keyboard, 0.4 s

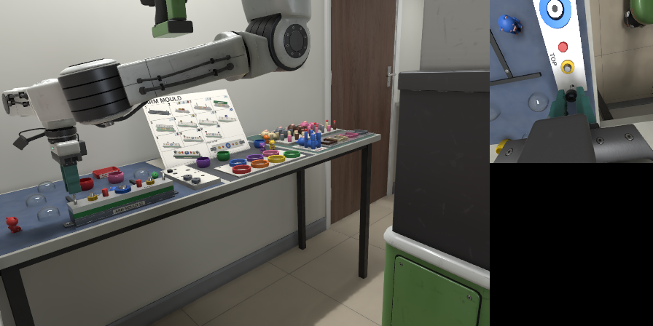R -457 273 833, 0 100 0, 63 0 -77, 19. Base. Camera 1171, -2 27 96, 100 7 0

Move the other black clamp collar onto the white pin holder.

> d43 r10 w68 x19
